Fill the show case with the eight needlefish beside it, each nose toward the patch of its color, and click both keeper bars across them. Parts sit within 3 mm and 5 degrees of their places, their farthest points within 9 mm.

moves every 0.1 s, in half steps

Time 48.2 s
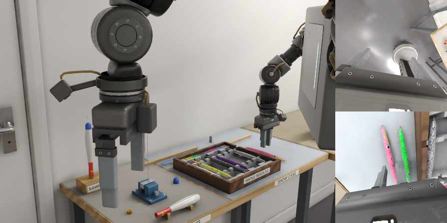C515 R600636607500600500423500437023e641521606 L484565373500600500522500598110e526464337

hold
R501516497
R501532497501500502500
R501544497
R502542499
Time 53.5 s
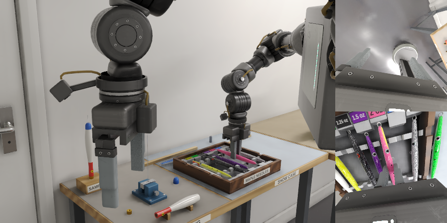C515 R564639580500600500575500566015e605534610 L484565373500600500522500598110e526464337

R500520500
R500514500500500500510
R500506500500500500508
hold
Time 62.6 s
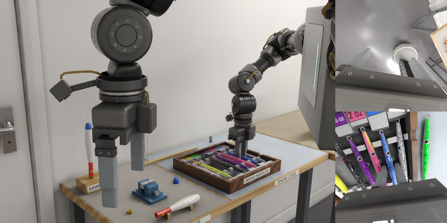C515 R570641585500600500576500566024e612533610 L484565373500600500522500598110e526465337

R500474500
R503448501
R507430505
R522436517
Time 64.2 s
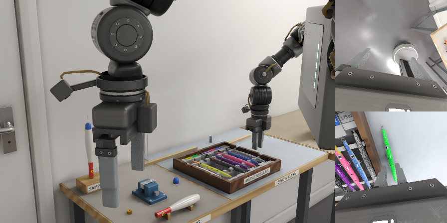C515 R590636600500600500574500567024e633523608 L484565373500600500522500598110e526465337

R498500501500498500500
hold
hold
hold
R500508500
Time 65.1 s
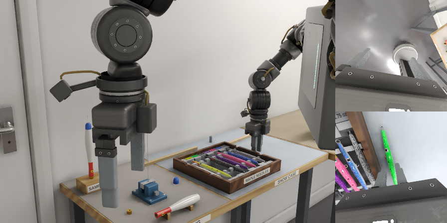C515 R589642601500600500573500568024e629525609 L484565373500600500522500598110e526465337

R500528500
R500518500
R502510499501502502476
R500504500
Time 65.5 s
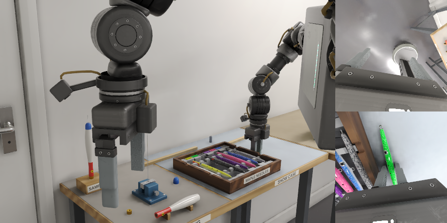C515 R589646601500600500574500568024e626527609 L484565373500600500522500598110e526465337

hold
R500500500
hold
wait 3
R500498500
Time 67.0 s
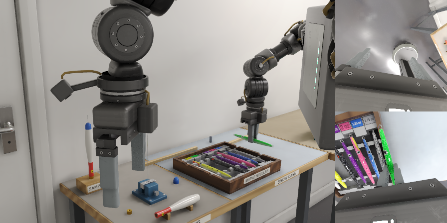C515 R581627594499600500574501567015e632523608 L484565373500600500522500598110e525465337

R395500416
R389500410e353536510
R386500404500502500500
R387498406
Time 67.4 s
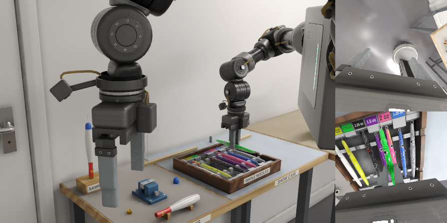C515 R562627579500600500575500566015e605529611 L484565373500600500522500598110e526464337

R402504416500502500500
R417510430500502500500
R448524454
R470536473
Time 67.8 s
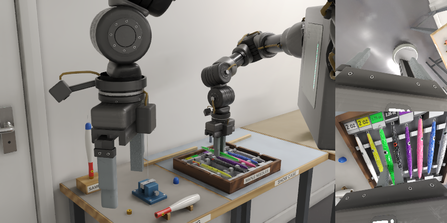C515 R545630564500600500576500565015e582535606 L483565373500600500522500598110e526464337

R489532490
R496520498
R500510500
R500506500
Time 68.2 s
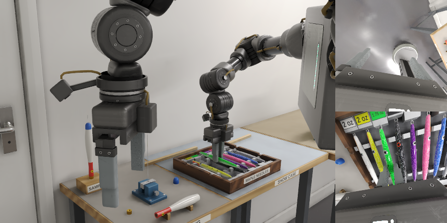C515 R545634563500600500576500565015e580538605 L484565373500600500522500598110e526465337

hold
hold
hold
R501512502
R499526503
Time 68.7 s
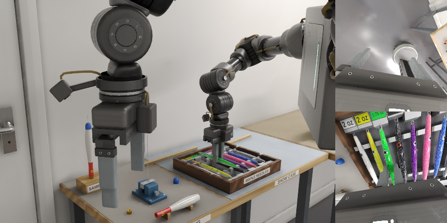C515 R545635563500600500576500565015e580538605 L484565373500600500522500598110e526465337

R499532503
R500528500
R500518500
R502514499500500500510
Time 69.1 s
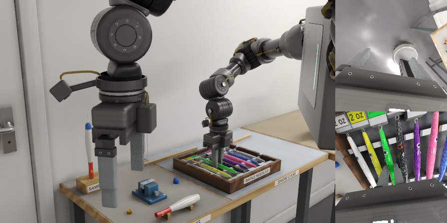C515 R544640564500600500576500565015e579541604 L483565373500600500522500598110e526465337

R500506500500500500509
hold
hold
R500500500
hold
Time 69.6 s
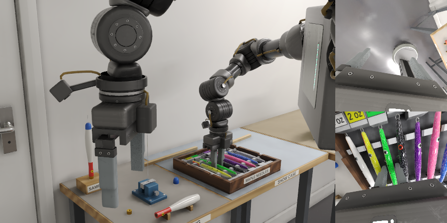C515 R544641564500600500576500565024e579542604 L484565373500600500522500598110e526465337

R500498500
R500488500
R500474500
R498448504500504500500
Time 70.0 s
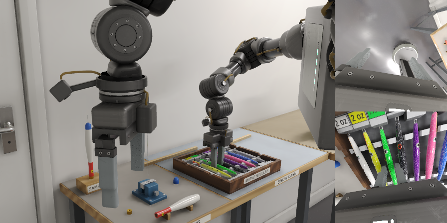C515 R544639564500600500576500565024e579541604 L484565373500600500522500598110e526465337

R493430509500510500500e503454510
R478436527500528500500e506456510
R463458547500548500500
R443482573499576498500
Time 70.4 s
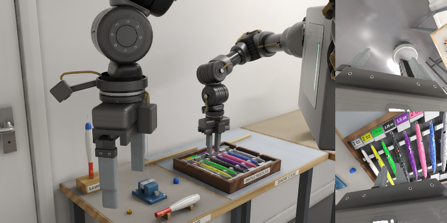C515 R540627570500600500588500547024e581533606 L484565373500600500522500598110e526465337

R429494588499596498500
R422500597500610500500
R420500598502612499500
R419500599502614499500
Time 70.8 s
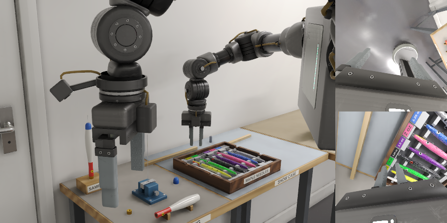C515 R525627588501600500597499477024e578533605 L484565373500600500522500598110e526465337

R420500600502610499500e447504477
R424504596501592502500e441504474
R430508587501570502500
R451524559503542501500
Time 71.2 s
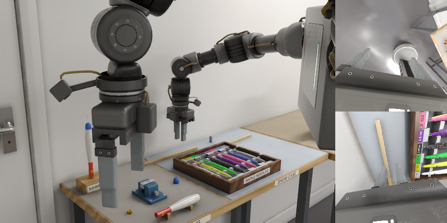C515 R510628605500600499569499428024e567534600 L484565373500600500522500598110e526465337

R471534533503520501500
R489534513503506501500
R497520506
R501508502
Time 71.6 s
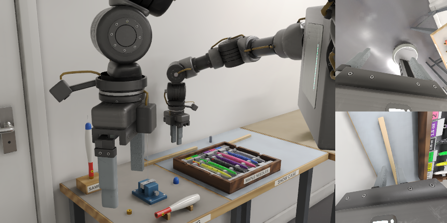C515 R508633608500600500565500424024e561538596 L483565373500600500522500598110e526465337

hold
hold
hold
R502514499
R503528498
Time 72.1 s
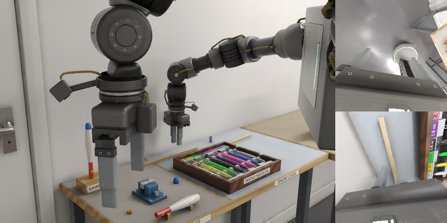C515 R508634608500600500565500424024e562539596 L484565373500600500522500598110e526465337

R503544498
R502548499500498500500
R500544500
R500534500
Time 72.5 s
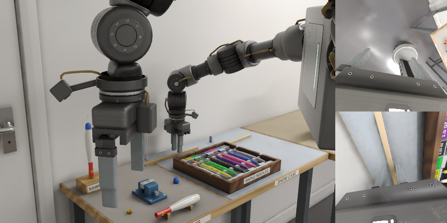C515 R508643608500600500566500425024e560544594 L484565373500600500522500598110e526465337

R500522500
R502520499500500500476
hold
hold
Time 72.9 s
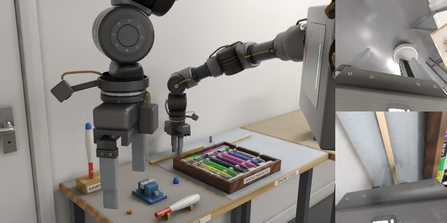C515 R509644608500600500566500424023e559545593 L484565372500600500522500598110e525465337

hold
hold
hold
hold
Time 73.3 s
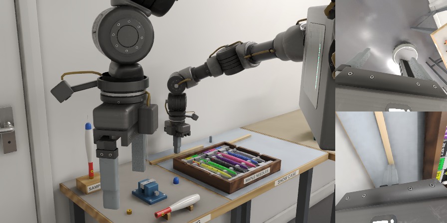C515 R509643608500600500566500424000e559545593 L484565372500600500522500598110e525465337

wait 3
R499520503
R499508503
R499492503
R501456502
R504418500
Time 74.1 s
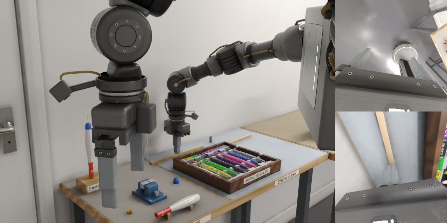C515 R508642608500600500566500425000e560543594 L483565373500600500522500598110e526465337

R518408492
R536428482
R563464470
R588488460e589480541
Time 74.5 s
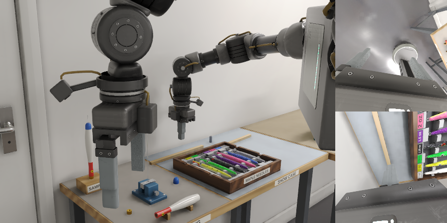C515 R515627605500600501566501425000e570535601 L484565373500600500522500598110e526465337

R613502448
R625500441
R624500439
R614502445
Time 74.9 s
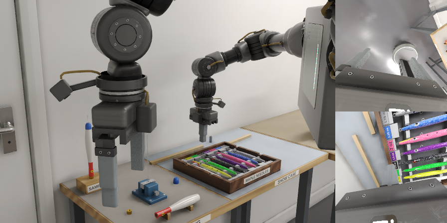C515 R537627595500600501566501425000e590533608 L484565373500600500522500598110e525465337

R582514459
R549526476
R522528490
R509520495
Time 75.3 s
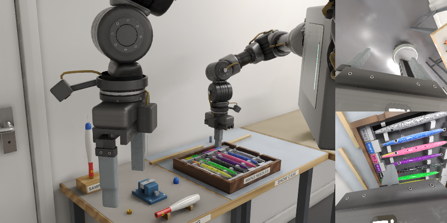C515 R548630589500600500566500425000e598534610 L484565373500600500522500598110e526465337

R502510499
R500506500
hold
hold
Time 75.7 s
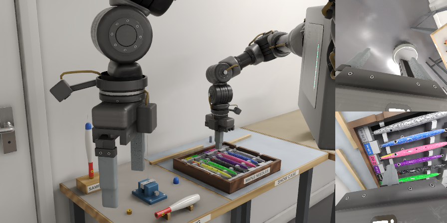C515 R549632589500600500566500425000e598534609 L484565373500600500522500598110e526465337

hold
R497486502500500500524
R491474505
R473470518
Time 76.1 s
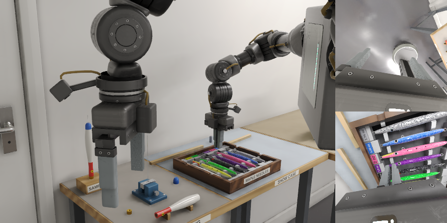C515 R548630590500600500566500425013e598533610 L484565373500600500522500598110e526465337

R454480532
R424490552
R402496567e426502485
R390500574e408504477
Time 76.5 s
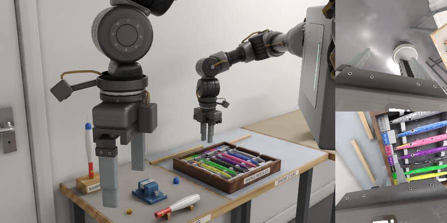C515 R535627598500600500566500425024e589533608 L484565373500600500522500598110e526464337

R393500574e402504472
R409504563e407508468
R431510548
R459524529
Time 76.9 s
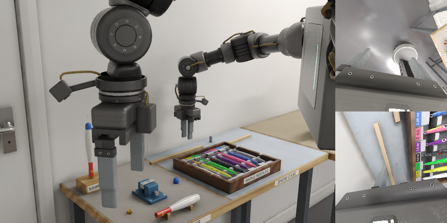C515 R517628610500600499566499425024e572535602 L483565373500600500522500598110e526464337

R480534517
R493532509
R498520504
hold
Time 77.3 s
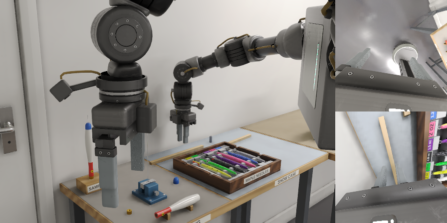C515 R515633612500600500566500425024e568538599 L484565373500600500522500598110e526465337

hold
hold
hold
R502512499
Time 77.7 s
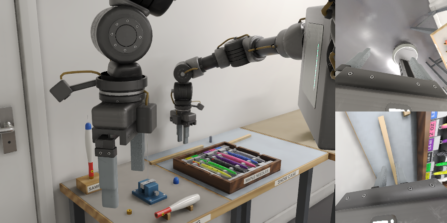C515 R515634612500600500566500425024e568538599 L484565373500600500522500598110e525465337

R503526498
R506542499
R504548500
R503544501
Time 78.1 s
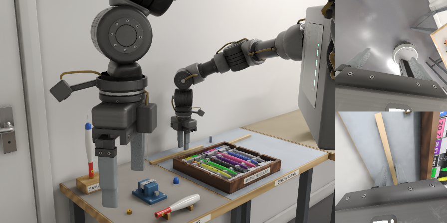C515 R515642612500600500566500424024e567542598 L484565373500600500522500598110e525465337

R502536499
R500522500
R500514500500500500476
R498506501
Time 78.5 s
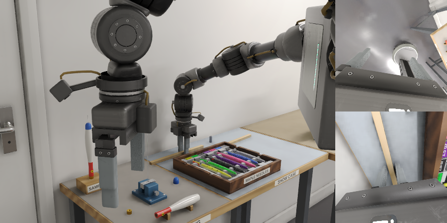C515 R515646612500600500566500425023e565545597 L484565373500600500522500598110e526465337

hold
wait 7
R500498500
R500488500
R502472499
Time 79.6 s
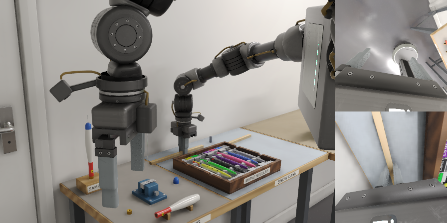C515 R515646612500600500566500425013e565545597 L484565373500600500522500598110e525465337

R502442499
R505418497
R513414490
R527428482
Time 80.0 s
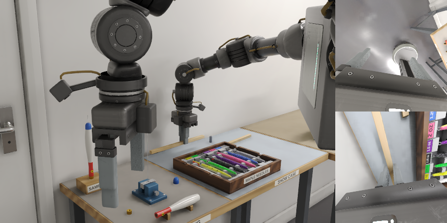C515 R516632611500600500566500425013e570538601 L484565373500600500522500598110e525465337

R551460465e561470529
R573482450
R597498432
R609500425
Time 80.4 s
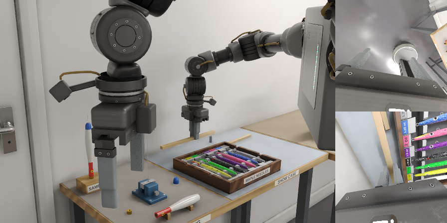C515 R529627603500600500566500425013e584533607 L483565373500600500522500598110e526465337

R607502426
R593504434498502501500
R567514452
R538526471
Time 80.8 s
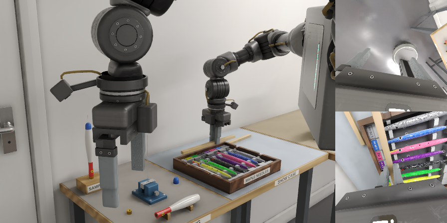C515 R547628591499600500565501424013e598533610 L484565373500600500522500598110e526465337

R516526488499500498500
R505518497
R500510500
hold
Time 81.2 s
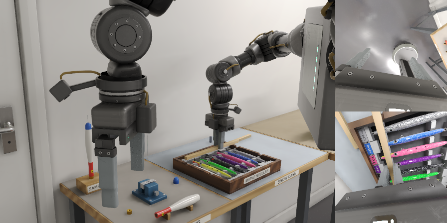C515 R549632589500600500565500424013e599534610 L483565373500600500522500598110e526465337

R502502499
hold
hold
hold
R502510499
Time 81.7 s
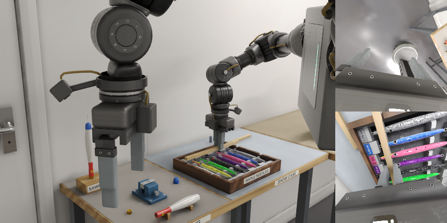C515 R549632589500600500565500424013e599534610 L484565373500600500522500598110e526465337

R503518498500498500500
R503520498
R500514500
R500512500
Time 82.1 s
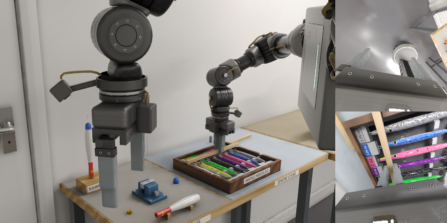C515 R549635589500600500566500425013e598536609 L484565373500600500522500598110e526465337

R500512500
R500514500
R500516500
R501522502
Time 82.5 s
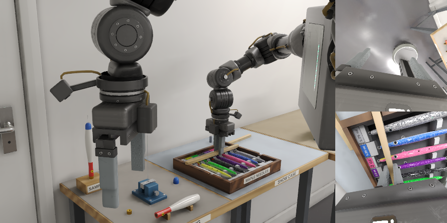C515 R549636589499600500566500425013e598536609 L484565373500600500522500598110e526465337

R503528501
R503530501
hold
hold
R502528499
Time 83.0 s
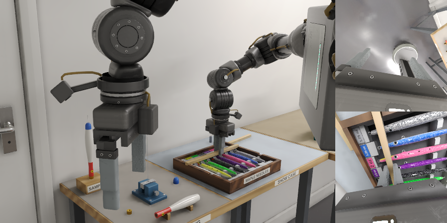C515 R549637589499600501565501424013e598537609 L484565372500600500522500598110e525465337

R502518499e493498500
R502508499e496496500
R502502499
R502496499
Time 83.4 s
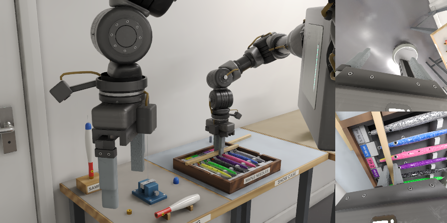C515 R549637589500600500566500425013e597536609 L483565373500600500522500598110e526465337

hold
hold
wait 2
R500496500500500500511
R500498500
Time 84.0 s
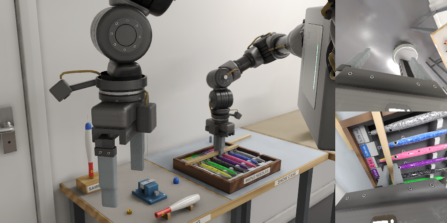C515 R549637589500600500566500425013e597536609 L483565373500600500522500598110e526465337

hold
hold
R500492500
R501482502
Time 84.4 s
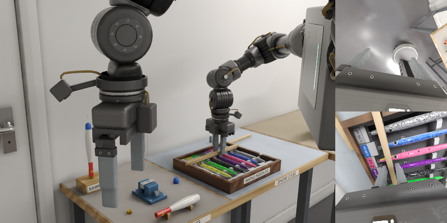C515 R549636589500600500566500424024e597536609 L484565373500600500522500598110e526465337

R503464505
R509452516
R521458543500498500500
R536474577
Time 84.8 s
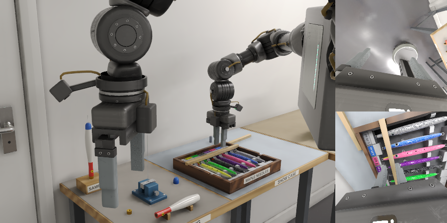C515 R551628592500600500566501425024e602532610 L484565373500600500522500598110e526465337

R550492605499496498500
R557498622
R561500629500496500500
R561500631501496502500
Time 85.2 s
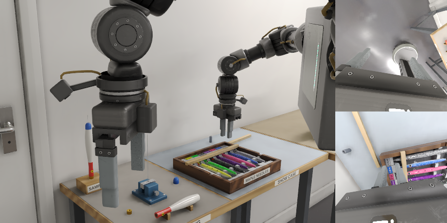C515 R561627614500600500567500426024e614528611 L484565373500600500522500598110e526465337

R561500631501494502500
R561500629
R557504617502496499500
R547510600
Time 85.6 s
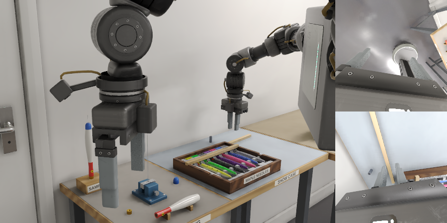C515 R571627636500600499569500428024e617528611 L484565373500600500522500598110e526465337

R531524568
R516534539
R505532513
R502520503
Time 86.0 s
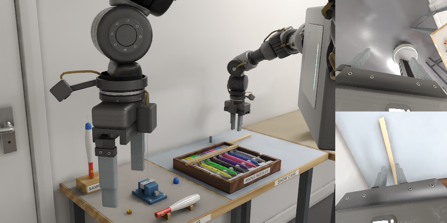C515 R577633649500600500570500429024e613531611 L484565373500600500522500598110e526465337

R499508498500500500500
hold
hold
hold
R502512499
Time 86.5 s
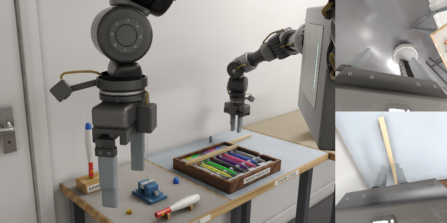C515 R577634649500600500570500429024e612532611 L484565373500600500522500598110e526465337

R503526498e490504499
R503542498
R500548500
R499546498
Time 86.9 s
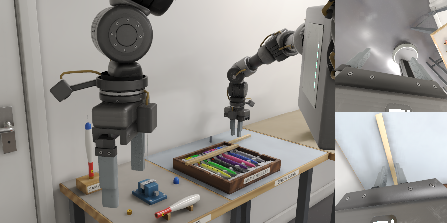C515 R577639649500600500570500429024e609534610 L484565373500600500522500598110e526465337

R500536500
R500522500
R502512499501500502476
R502506499
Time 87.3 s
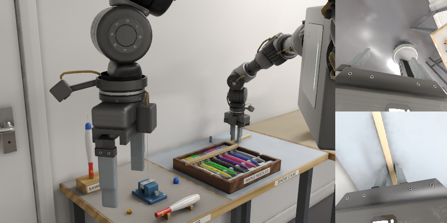C515 R577646649500600500570500429024e607537610 L484565373500600500522500598110e526465337

R500502500
hold
hold
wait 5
R500498500
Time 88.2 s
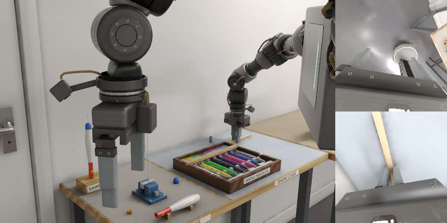C515 R577646649499600500570500429013e607537610 L484565373500600500522500598110e526465337

R500486500
R499470498
R500436496
R500412488
